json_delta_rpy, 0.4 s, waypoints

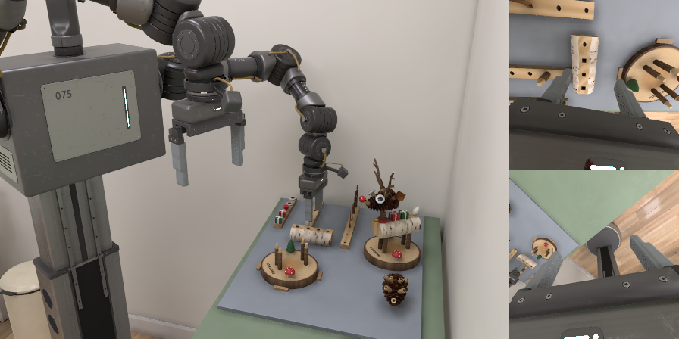R 527 5 1353, 0 0 -100, 0 -100 0, 110. L 307 567 977, 5 -3 -100, 30 -95 4, 69. Base. Camera 1122 -469 1662, -66 64 -38, 70 71 -2

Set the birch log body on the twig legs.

{"right": {"position": {"x": 0.7, "y": -0.9, "z": -0.5}}, "left": {"position": {"x": -8.7, "y": 16.5, "z": -39.6}, "rotation": {"roll": 1.7, "pitch": 3.1, "yaw": 8.5}}, "base": {"forward": -0.3, "left": 0.0, "turn_left": 0.0}}
